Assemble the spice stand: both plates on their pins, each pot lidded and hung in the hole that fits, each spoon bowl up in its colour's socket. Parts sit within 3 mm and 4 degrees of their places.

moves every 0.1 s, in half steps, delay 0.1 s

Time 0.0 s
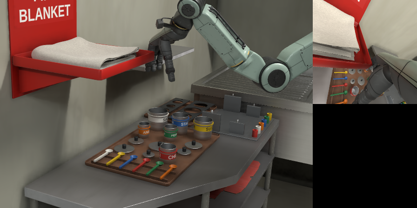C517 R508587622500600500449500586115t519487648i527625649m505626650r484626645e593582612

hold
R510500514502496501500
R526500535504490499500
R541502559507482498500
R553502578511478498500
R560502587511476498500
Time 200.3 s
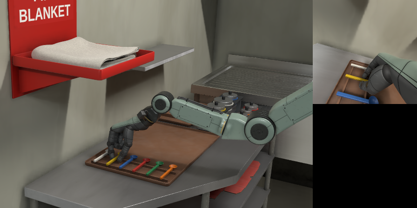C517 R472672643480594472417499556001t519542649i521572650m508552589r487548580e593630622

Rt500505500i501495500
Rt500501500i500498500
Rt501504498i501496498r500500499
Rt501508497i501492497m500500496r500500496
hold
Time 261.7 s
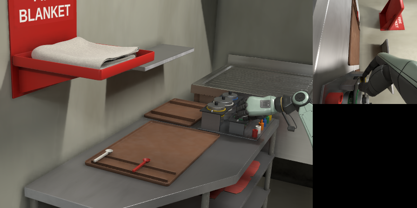C517 R591655718462561570408472474008t520536649i521576650m508552589r487549580e663664615

R409502453475510500500
R407502452475510500500
R406502454474510501500
R406502454474510501500
R408502455475510500500
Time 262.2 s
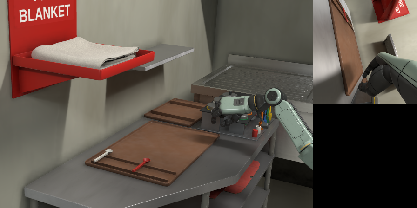C517 R566657704470577556406468493008t520536649i521576650m508552589r487549580e654663618

R408502455475510500500
R408504455475512500500
R408504455474512501500
R408502455472510501500
R408504455473510499500
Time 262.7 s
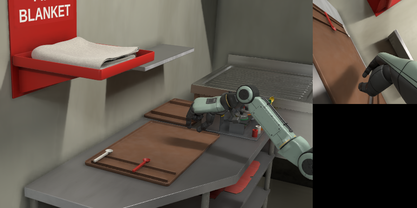C517 R540658690476589538406469512008t520536649i521576650m508552589r487549580e639658624

R408504455475510500500
R410504455475510500500
R410502455474512501500
R410502455474512501500
R410504455475512500500
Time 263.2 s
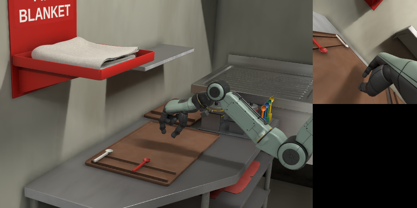C517 R515660677480596517408476529008t520536649i521576650m508552589r487549580e621650626

R409504457475512500500
R410504455474510501500
R410504455474510501500
R409506457474512501500
R409506457475512500500
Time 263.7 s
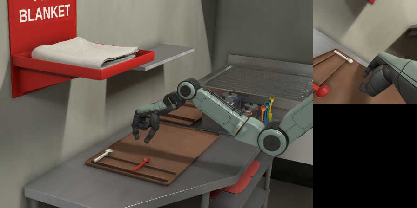C517 R489661663482598494411486544008t520536649i521576650m508552589r487549580e602637627

R413506459477512500500
R420506461478510501500
R430506465480508502500
R439508470484508503500
R450516478490506503500
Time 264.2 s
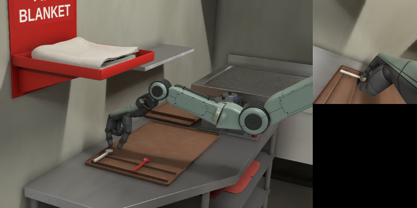C517 R467663651482595475416498554009t520536649i521576650m508552589r487549580e585618627

R467516484
R487508493499502502500
hold
R501500503
hold
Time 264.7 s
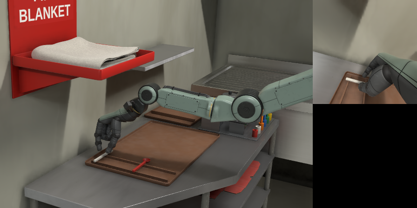C517 R461666648480594472418499557009t520536649i521576650m508552589r487549580e582613626

hold
R499514502
R501526503500498500500
R501526503
R499518502
